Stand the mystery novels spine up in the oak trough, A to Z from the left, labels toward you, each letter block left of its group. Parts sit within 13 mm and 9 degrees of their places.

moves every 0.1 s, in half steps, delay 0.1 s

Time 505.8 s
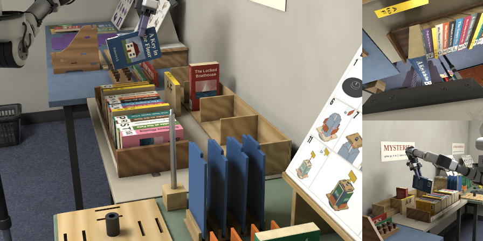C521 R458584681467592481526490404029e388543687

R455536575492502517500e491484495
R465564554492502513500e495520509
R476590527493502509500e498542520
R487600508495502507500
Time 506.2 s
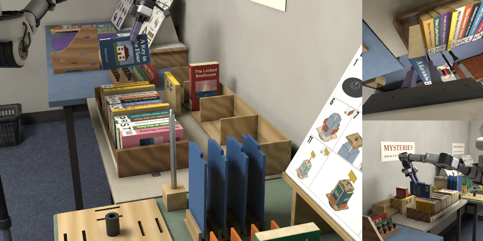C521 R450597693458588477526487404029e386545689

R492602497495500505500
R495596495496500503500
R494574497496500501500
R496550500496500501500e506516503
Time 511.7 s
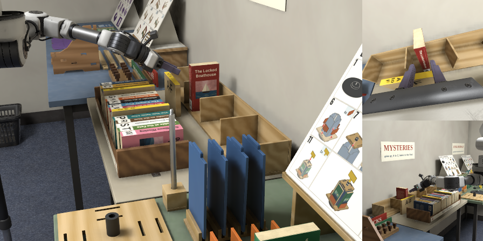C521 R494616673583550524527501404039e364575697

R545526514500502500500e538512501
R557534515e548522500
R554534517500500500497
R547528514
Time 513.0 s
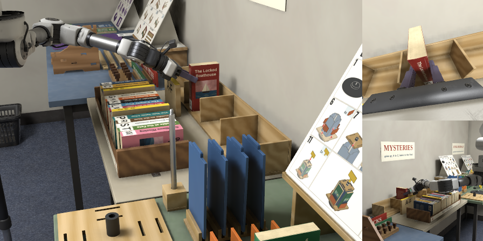C521 R510626677583550523526501404034e378582697

R498450500497500510500
R498420500496500514500e509390493
R496404500496500516500e510376483
R496394500496500518500e507378475
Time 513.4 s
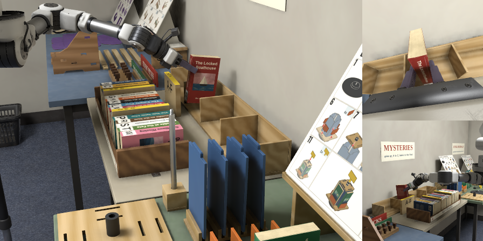C521 R509612677577560521526500404033e380561695

R494396499496500520500e505414476
R486412496495500526500e508450483
R479430493492500529500e511478491
R475448493492500531500e519492494
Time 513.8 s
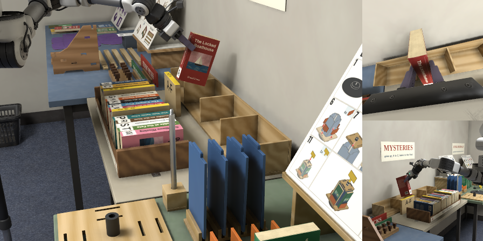C521 R506593676564575518526501404034e382548691

R470462494492500533500e523490493
R468468494490500533500e529494492
R466470496490500533500e531500492
R462476499490500535500e529498492
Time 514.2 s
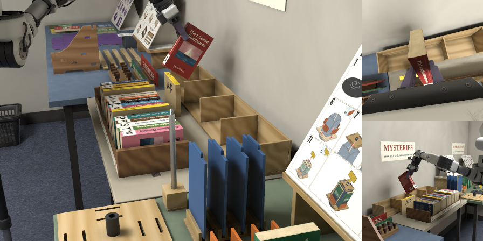C521 R499585674543590511526500403034e387547689

R457482507490500535500
R450490516490500533500
R442502525488500533500
R433512538488500535500
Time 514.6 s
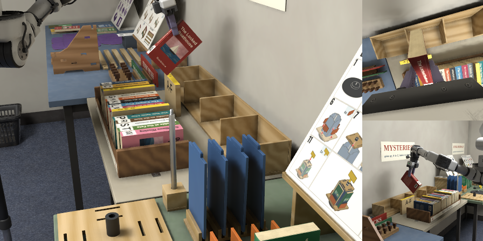C521 R489583677519598503525498403034e390545688

R426522547488500535500
R421528553486500535500
R418532556486500535500e481508508
R416532558486502535500e483506506
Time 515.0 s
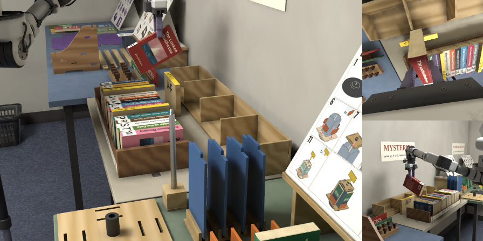C521 R473589687493600493526494403034e388546689

R417532556486502535500
R419534554486502535500
R421542549484502532500e493506505
R433562536484504530500e496510503
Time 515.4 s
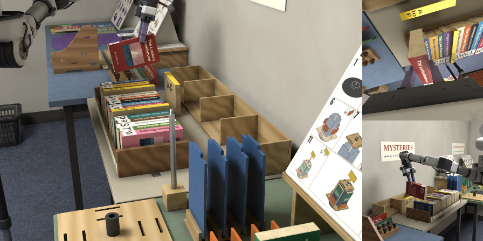C521 R456596698470594482526490404034e385549691

R447580520487504525500e504510502
R469592502490502519500e509524505
R485588492492502513500e511530505
R491572489493502507500e511528505
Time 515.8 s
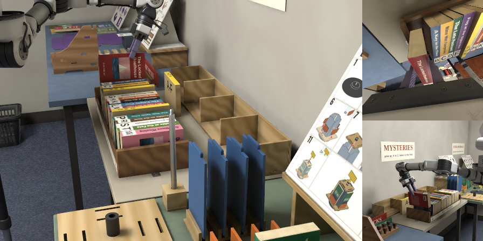C521 R448615700457587475525485404034e386553692

R495548491495500505500
R499522496
hold
hold
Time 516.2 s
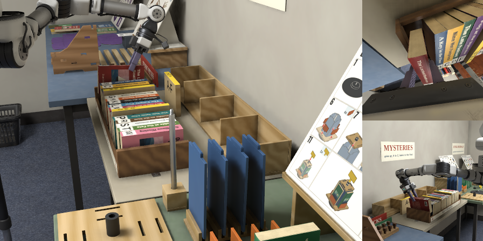C521 R448622699455585474525484405034e387556692

hold
R498496500498500502500
R500498500
R500504498500500496500
R501514494503498488500
